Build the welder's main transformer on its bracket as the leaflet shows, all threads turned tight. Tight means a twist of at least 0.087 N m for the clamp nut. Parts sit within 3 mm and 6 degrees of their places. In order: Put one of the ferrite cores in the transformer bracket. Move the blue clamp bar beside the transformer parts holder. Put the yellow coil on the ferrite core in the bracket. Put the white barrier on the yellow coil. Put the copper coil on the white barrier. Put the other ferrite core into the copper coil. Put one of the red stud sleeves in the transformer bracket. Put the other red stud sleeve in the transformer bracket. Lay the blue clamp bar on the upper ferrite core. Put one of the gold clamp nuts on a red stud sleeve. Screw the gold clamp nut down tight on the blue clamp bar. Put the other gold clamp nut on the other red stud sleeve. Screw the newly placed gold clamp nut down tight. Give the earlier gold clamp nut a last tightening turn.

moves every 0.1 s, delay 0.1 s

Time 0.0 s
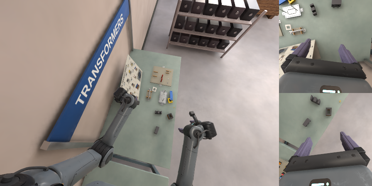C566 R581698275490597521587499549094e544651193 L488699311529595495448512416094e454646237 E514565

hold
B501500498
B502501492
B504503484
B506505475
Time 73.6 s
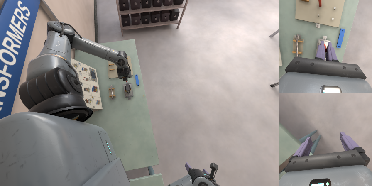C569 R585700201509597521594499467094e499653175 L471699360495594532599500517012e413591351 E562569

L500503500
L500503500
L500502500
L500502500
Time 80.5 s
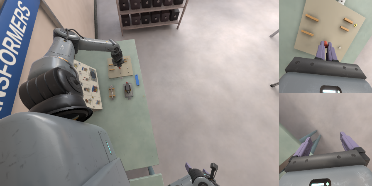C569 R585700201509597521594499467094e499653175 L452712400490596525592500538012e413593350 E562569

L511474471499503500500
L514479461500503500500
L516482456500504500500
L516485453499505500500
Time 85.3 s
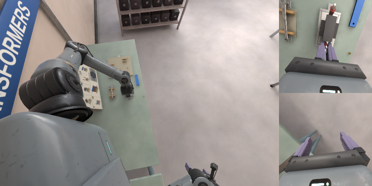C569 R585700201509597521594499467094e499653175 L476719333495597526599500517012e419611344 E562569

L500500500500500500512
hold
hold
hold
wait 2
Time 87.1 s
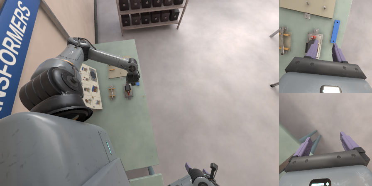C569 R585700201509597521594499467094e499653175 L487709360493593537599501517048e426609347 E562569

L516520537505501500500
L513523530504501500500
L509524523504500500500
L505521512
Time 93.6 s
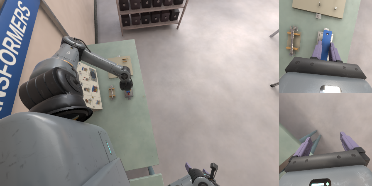C569 R585700201509597521594499467094e499653175 L473710348493590543599500517026e417606346 E562569

L500505499
L500505500
L500503501
L500502500
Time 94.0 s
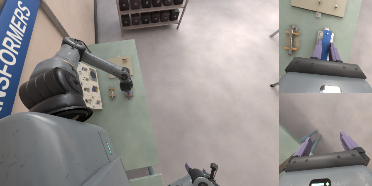C569 R585700201509597521594499467094e499653175 L473712348493590543599500517026e418607346 E562569

L500502500
L500502500
L500501500
hold
hold
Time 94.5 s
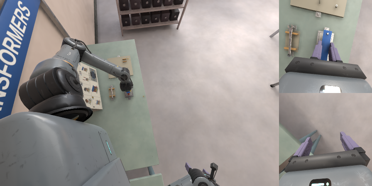C569 R585700201509597521594499467094e499653175 L473712348493590543599500517026e418607346 E562569

L500501500500500500511
hold
hold
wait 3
L500496500
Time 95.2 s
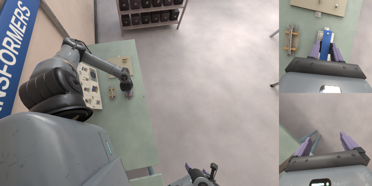C569 R585700201509597521594499467094e499653175 L473713348493590543599500517037e418607346 E562569

L500490500
L504485498499500500500
L511481495496501500500
L523484489492502499500
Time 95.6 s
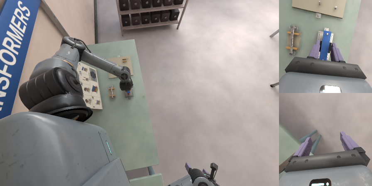C569 R585700201509597521594499467094e499653175 L474708347493591542599500517037e418606347 E562569

L536493483487503498500e519510501
L545502479484504498500
L548508477483505498500
L545514477484505498487
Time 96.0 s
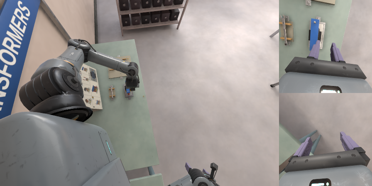C569 R585700201509597521594499467094e499653174 L491705339497597523599500511037e428613346 E562569

L540520480485504499500
L531526484488503499500
L521530489492502499500
L511529494496501500500
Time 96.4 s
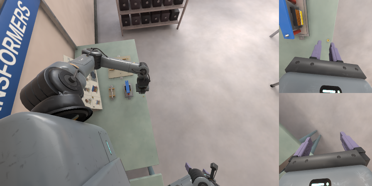C569 R585700201509597521594498467094e499653174 L507715331500600502600500505024e439622341 E562569

L505521498499501500500
L501512500
L499505501500500499500
hold
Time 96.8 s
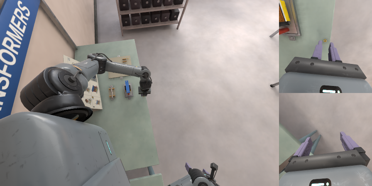C569 R585700201509597521594499467094e499653175 L509723330499600500600501504024e441625339 E562569

hold
hold
hold
L500504500
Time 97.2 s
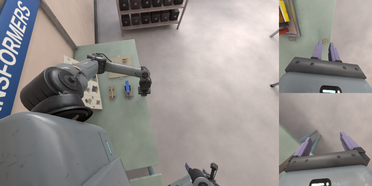C569 R585700201509597521594499467094e499653174 L509724330500600500600500504024e441625339 E562569

L500509500500501500500
L499515499500502500500
L499518499500502500500
L499516500
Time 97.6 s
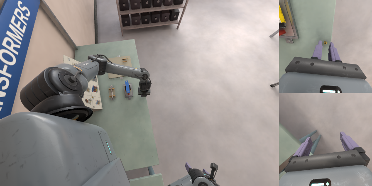C569 R585700201509597521594499467094e499653174 L509730330500600500600500502024e442626337 E562569

L500511500
L500506500
hold
hold
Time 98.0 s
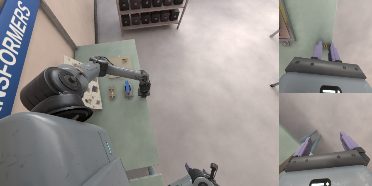C569 R585700201509597521594499467094e499653174 L509733330500600500600500502024e443627336 E562569

L500500500500500500484
hold
hold
hold
hold
L500500500500500500497
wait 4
L500494500
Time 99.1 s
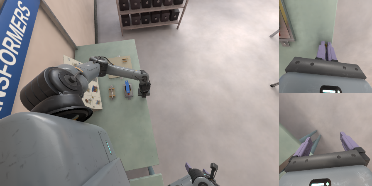C569 R585700201509597521594499467094e499653174 L509733330500600500600500502010e443627336 E562569

L499487500500498500500
L496482501500490500500
L492479501500480500500
L488478501500468500500
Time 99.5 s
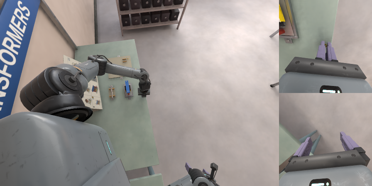C569 R585700201509597521594499467094e499653175 L507726330500600500599500513010e439625338 E562569

L485479502500458500500
L482481503500452500500
L481483502500449500500
L481485502499448500500
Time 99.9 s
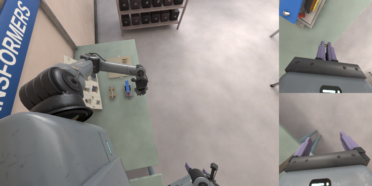C569 R585700201509597521594499467094e499653174 L500717331500600500571499571010e429623338 E562569

L482486502499448500500
L481485503500449501500e482490502
L481485503500448501500e484485506
L481485503500448500500e484481509
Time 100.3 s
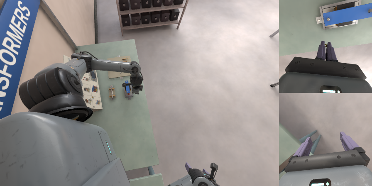C569 R585700201509597521594499467094e499652175 L492710332500600500500500600010e421619339 E562569

L481486502500448500500e484480510
L481486502500448500500e484482506
L481486502499449500500
L482489502499451500500
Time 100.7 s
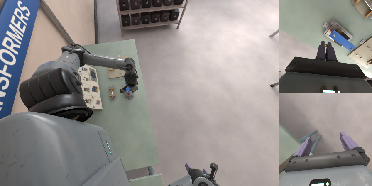C569 R585700201509597521594499467094e499653175 L483704333500600500428500570010e413610342 E562569

L483493502500454500500
L487499502500461500500
L490505502500471500500
L494510500500483500500
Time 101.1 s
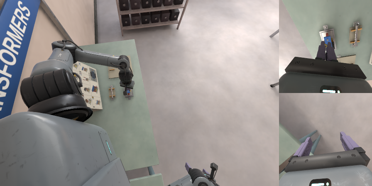C569 R585700201509597521594499467094e499653175 L477702334500600500401500513010e408607342 E562569

L497512499e497510492
L499508500500499500500e498509493
hold
hold
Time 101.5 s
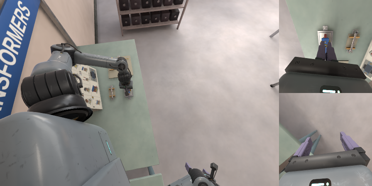C569 R585700201509597521594499467094e499653175 L475706334500600500400500503010e407609339 E562569

L500500500
hold
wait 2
L500501500
L501502499
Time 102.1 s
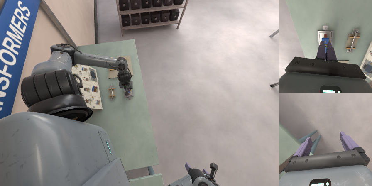C569 R585700201509597521594499467094e499653175 L475706334500600500400500503010e407610339 E562569

L501502499
L500502500
L500503500
L500505499
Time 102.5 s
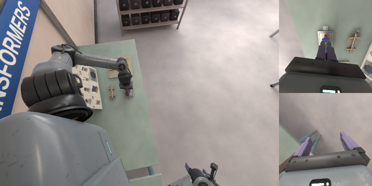C569 R585700201509597521594499467094e499653175 L476707334500600500400500503010e407610339 E562569

L500505499
L500505499
L500505500
L500505500
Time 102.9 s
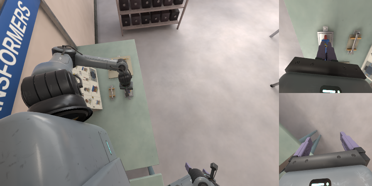C569 R585700201509597521594499467094e499653175 L476709333500600500400500503010e407612338 E562569

L500505500
L500504500
L500503500
L500503500
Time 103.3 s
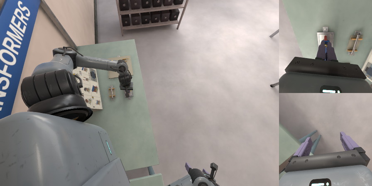C569 R585700201509597521594499467094e499653175 L476711333500600500400500503010e407613337 E562569

L500500500
hold
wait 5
L500500500500503500500
L500500500500522500500
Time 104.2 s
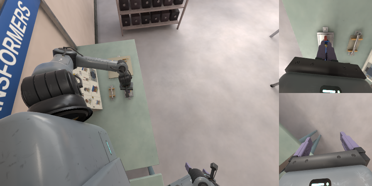C569 R585700201509597521594499467094e499653175 L476711333500600500400500504010e407613337 E562569

L500500500500543500500
L500500500500552500500
L500500500500554500500
L500500500500553500500
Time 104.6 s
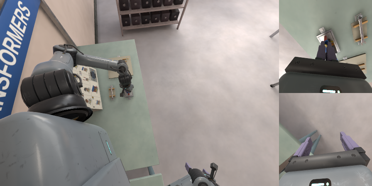C569 R585700201509597521594499467094e499653175 L476711333500600500422500562010e409609341 E562569

L500500500500553500500
L500500500500554500500
L500500500500554500500
L500500500500554500500
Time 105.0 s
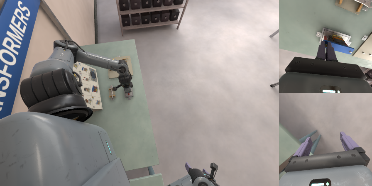C569 R585700201509597521594499467094e499653175 L476711334500600500493500600010e411606344 E562569

L500500500500553500500
L500500500500553500500
L500500499500554500500
L500500499500554500500
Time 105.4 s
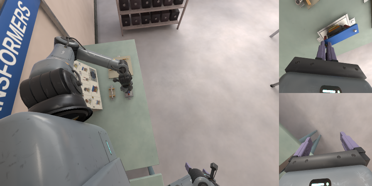C569 R585700201509597521594499467094e499653175 L476711334500600500568500574010e412603346 E562569

L500500499500554500500
L500500499500553500500
L500500499500553500500
L500500499500554500500
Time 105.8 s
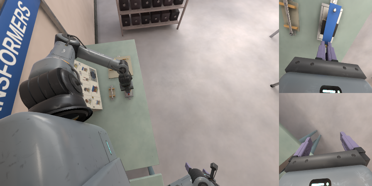C569 R585700201509597521594499467094e499653175 L476711334500600500600500501010e414601347 E562569

L500500499500554500500
L500500499500553500500
L500500499500554500500
L500500499500554500500
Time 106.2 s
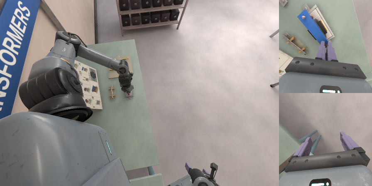C569 R585700201509597521594499467094e499653175 L476711334500600500568500427010e415600348 E562569

L500500499500553500500
L500500499500553500500
L500500500500554500500
L500500500500554501500
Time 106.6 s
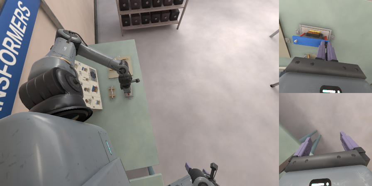C569 R585700201509597521594499467094e499653175 L476711334500600500493500400010e416599349 E562569

L500500500500553501500
L500500500500553500500
L500500500500550500500
L500500500500531500500
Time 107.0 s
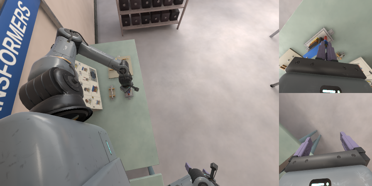C569 R585700201509597521594499467094e499653175 L476711333500600500423500436010e417598350 E562569

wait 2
L500500500500500500500
hold
L500500500500500500509
hold
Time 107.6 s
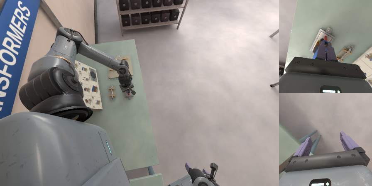C569 R585700201509597521594499467094e499653175 L476711333500600500413500451010e417597350 E562569

hold
hold
hold
hold
L500500500500496500500
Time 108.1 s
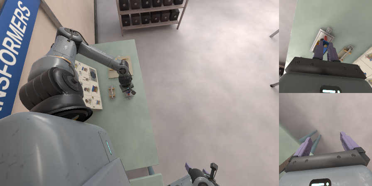C569 R585700201509597521594499467094e499653175 L476711333500600500413500451019e417598350 E562569

L500500500500478500500
L500500500500458500500
L500500500499449500500
L500500500500448500500
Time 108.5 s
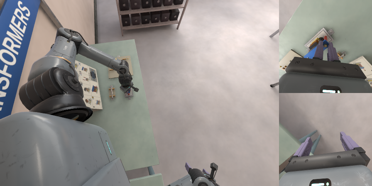C569 R585700201509597521594499467094e499653175 L476711333500600500450500414019e417598350 E562569

L499500500500447500500
L500500499500447500500
L500500500500448500500
L500500500500448500500
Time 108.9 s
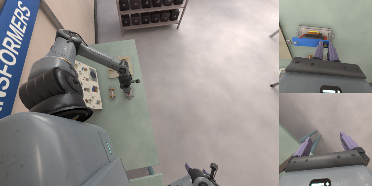C569 R585700201509597521594499467094e499653175 L476711333500600500527500404019e416599349 E562569

L500500500500447500500
L500500500500447500500
L500500500500448500500
L500500500500447500500
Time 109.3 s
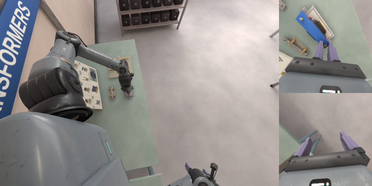C569 R585700201509597521594499467094e499653175 L476711333500600500588500453019e414601348 E562569

L500500500500447500500
L500500500500448500500
L500500500500448500500
L500500500500448500500
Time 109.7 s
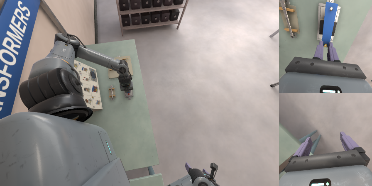C569 R585700201509597521594499467094e499653175 L476711333500600500595500531019e413602347 E562569

L500500500500447500500
L500500500500447500500
L500500500500447500500
L500500500500448500500
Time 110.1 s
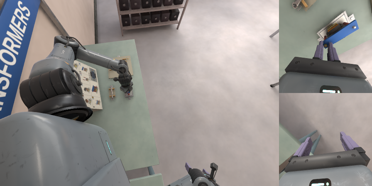C569 R585700201509597521594499467094e499653175 L476711333500600500543500590019e412604345 E562569

L500500500500448500500
L500500500500448500500
L500500500499447500500
L500500500499447500500
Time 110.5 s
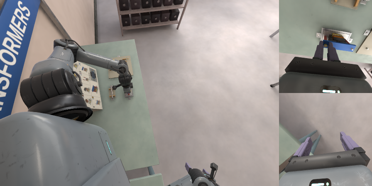C569 R585700201509597521594499467094e499653175 L476711333500600500465500593019e410607343 E562569

L500500500500448500500
L500500500500452500500
L500500500500470500500
L500500500500490500500
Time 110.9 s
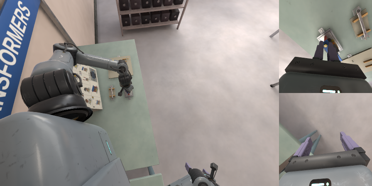C569 R585700201509597521594499467094e499653175 L475711333500600500415500552019e408609340 E562569

hold
L500500500500500500490
hold
hold
hold
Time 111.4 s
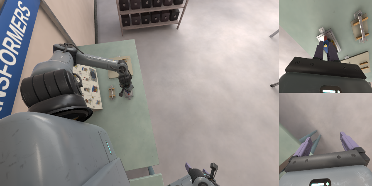C569 R585700201509597521594499467094e499653175 L476711333500600500414500551010e408610340 E562569

L500500500500504500497
L500500500500522500500
L500500500500542500500
L500500500500551500500
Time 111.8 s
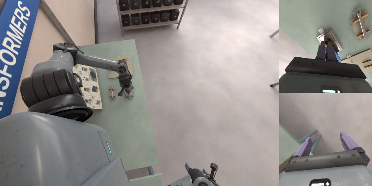C569 R585700201509597521594499467094e499653175 L476711333500600500428500570010e409608342 E562569

L500500500500553500500
L500500500500552500500
L500500500500553500500
L500500500500553500500
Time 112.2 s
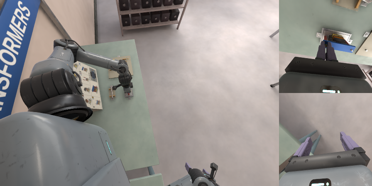C569 R585700201509597521594499467094e499653175 L476711334500600500500500600009e411605344 E562569

L500500500500552500500
L500500500500552500500
L500500499500553500500
L500500499500553500500
